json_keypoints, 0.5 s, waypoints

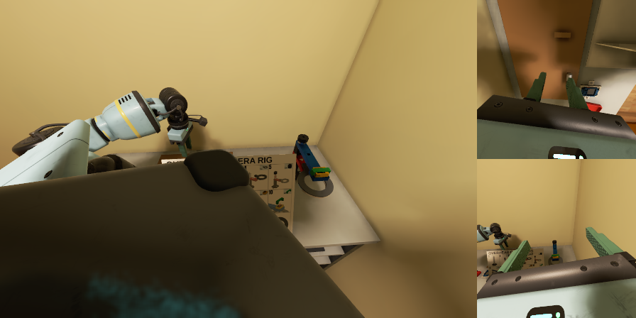R 379 -63 1371, 52 85 -7, 84 -50 20, 110. L 203 606 978, 0 5 -100, -64 -77 -4, 41. Base. Head 57 43. Camera 111 70 1399, 39 61 -69, 84 -54 0
{"right": {"points": [316.5, -164.8, 1379.4, 324.5, -30.3, 1358.2, 433.9, -95.5, 1384.3]}, "left": {"points": [202.5, 600.0, 1097.9, 183.1, 582.9, 976.8, 222.1, 629.3, 979.2]}, "base": [0.0, 0.0, 0.000], "head": [1.002, 0.756]}

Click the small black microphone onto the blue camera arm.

{"right": {"points": [316.6, -164.9, 1379.0, 324.8, -30.3, 1357.8, 434.1, -95.6, 1383.8]}, "left": {"points": [103.1, 610.7, 1010.7, 85.2, 586.2, 890.7, 114.0, 639.5, 890.8]}, "head": [1.000, 0.755]}
